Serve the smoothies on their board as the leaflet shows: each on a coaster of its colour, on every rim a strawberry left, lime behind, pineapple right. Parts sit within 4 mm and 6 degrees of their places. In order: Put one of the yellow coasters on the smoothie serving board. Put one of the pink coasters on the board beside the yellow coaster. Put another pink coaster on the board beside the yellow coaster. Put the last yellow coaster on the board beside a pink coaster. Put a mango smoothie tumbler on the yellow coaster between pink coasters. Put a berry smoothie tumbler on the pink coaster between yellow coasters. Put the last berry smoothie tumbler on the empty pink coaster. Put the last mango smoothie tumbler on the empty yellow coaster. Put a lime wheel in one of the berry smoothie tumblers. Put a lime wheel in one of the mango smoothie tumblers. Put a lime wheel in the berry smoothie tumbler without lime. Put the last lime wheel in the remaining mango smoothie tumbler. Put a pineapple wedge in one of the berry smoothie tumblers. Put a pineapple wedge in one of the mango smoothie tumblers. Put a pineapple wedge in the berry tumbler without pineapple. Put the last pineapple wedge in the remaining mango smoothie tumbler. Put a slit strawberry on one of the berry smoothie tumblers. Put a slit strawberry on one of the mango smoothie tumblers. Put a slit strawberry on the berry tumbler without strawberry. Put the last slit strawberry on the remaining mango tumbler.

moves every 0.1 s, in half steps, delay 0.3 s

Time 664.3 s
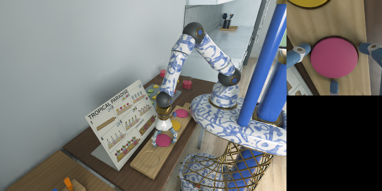C532 R521668405500600499521499402097t500444647i550529647m451529646e556541441

R501482498
R502460501500502500500
R504438511500506500500i499499500
R505426528500510500500i497498500
R513422556500514500500
R520426582500518500500
R526440603501522498500
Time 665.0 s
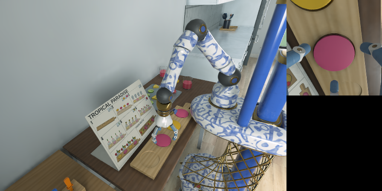C532 R521658406499600499519499402098t500444647i551529647m451528646e563534445

R528454613501524498500
R529466618501526498500
R530474622501530498500
R532480624500534497500
R531484625500538497500
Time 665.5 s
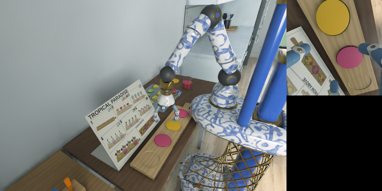C532 R527643430499600500500500400096t500444647i549528647m451528646e582523456

R529486624501540498500
R530490622503542500500
R532492624501546498500
R533494625501550498500
R531496625501552498500
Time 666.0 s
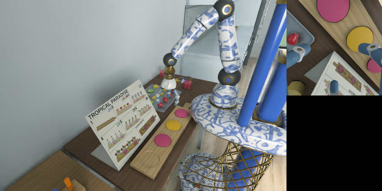C532 R535638462499600499468499405096t500444647i549528647m451528646e594519460

R531496625503554500500
R531498625503554500500
R532500624501554498500
R532502624501554498500
R531504625501554498500
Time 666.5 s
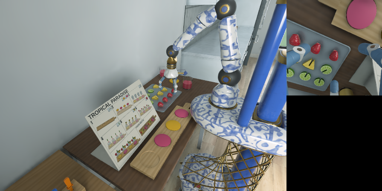C532 R542637494499600499430499429096t500444647i549528647m451528646e596520467

R532504626503552500500
R532506626504548498500
R532508624504546498500
R530510622501544498500
R531512625503540500500
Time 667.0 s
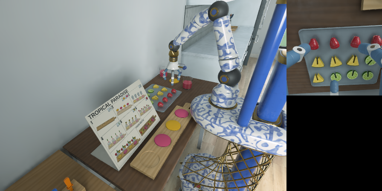C532 R550637526499600499405499469096t500444647i549528647m451528646e593524481

R531516625503536500500
R530520622503532500500
R532524621503528500500
R530532619502526501500
R528542615502524501500
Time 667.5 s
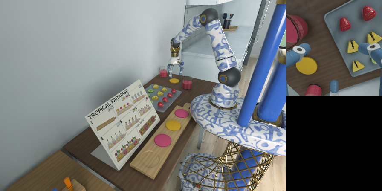C532 R558640558500600500400500505096t500444647i549528647m451528646e589535499

R524556602503520500500
R520566582503516500500
R511564552503514500500
R505552525
R500530506503504500500
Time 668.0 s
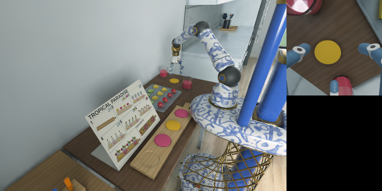C532 R565650586500600499403500526096t500444647i549528647m451528646e588556518

hold
hold
hold
R500516503t500498500i501501500m499501500
R502534504
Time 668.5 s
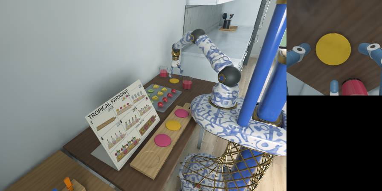C532 R566659591500600500405500531096t500444647i549528647m451528646e587561521

R502546504
R502544504502500501500
R502538501
R503530500
R501522498
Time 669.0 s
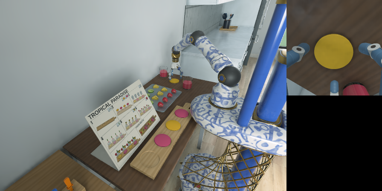C532 R566666592500600500405500531099t500443647i549529647m451529646e587566524

R500514500
hold
hold
R500504500t500503500i497499500m503498500
Rt500506500i495498500m505497500
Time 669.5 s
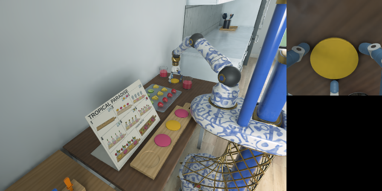C532 R567672592500600501405499531099t500443647i550528646m451529646e587569525

Rt500505500
R500504500i495497500m505497500
Rm505497500
Rt500502500i495497500
Rt500503500i495497500m504497500
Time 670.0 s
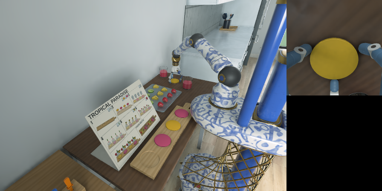C532 R567672592499600500405499531091t500447646i549528646m456526646e587569525

Rt500505500i495497501m504497500
Ri495497501
Rt500499500i495497501m500500501
Rt500499500
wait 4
Rt500503500m504497499
Rt500507500i491495500m509495499
Rt500508500i490494500m510494499
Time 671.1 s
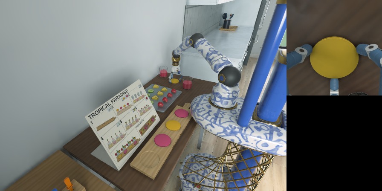C532 R567672592499600501405499531084t500449647i546526646m459524646e587568525

Ri489494499
Rt500507499
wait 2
R500494500
R500480500
R498462496500498500500
R495448488500496500500
R489436467500490500500
R480428444498484499500
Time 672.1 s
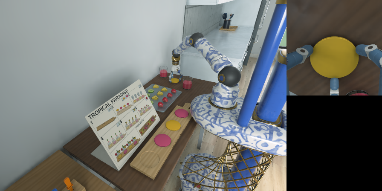C532 R566668592499600501405499531083t500450646i544526646m459524647e587566524

R472424421498480499500e489418438
R467426409498476499500
R463430401498472499500
R463434398498468499500
R461438394498462499500
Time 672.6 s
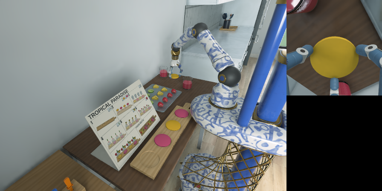C532 R561651576499600501401499517083t500450646i544526646m459524647e586547510

R461442394498458499500
R460444393497452500500
R459448390497448500500
R459454387497446500500
R458458386498442499500
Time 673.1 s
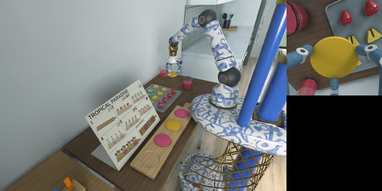C532 R551635549499600502402499482083t500450646i544526646m459524647e590530490

R458462386498438499500
R458466386497438497500
R457472383497436497500
R456478382497436500500
R457484380497440500500
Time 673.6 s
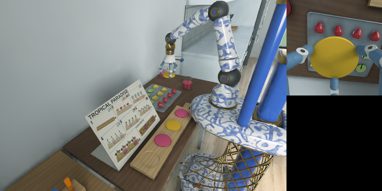C532 R541624520499600501424500435083t500450646i544526646m459524647e595521473

R457488380497442500500
R454492380498446499500
R454498380498448499500
R456504382497454500500
R456508382499458502500
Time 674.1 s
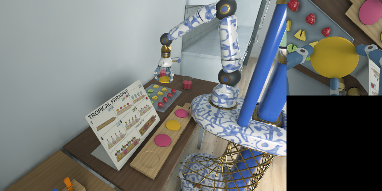C532 R530621489500600500468500405083t500450646i544526646m459524647e597519464

R456512382499464502500
R456518382497468500500
R459524384497472500500
R459528384499476502500
R459532384499480502500
